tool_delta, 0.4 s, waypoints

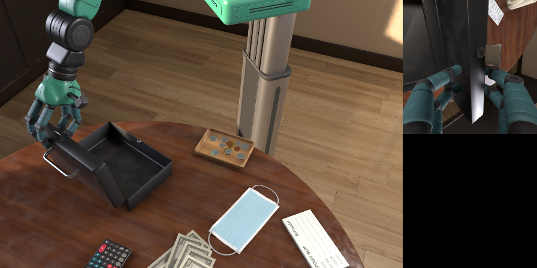R -342 628 624, -29 88 -36, -56 -47 -68, 25, tips 18 -20 147, 18 21 147, -18 21 147, -18 -20 147. Camera 821, 0 70 71, 100 0 0

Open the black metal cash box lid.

R501508488500500500545t500474500i500527499m500530499r500474500
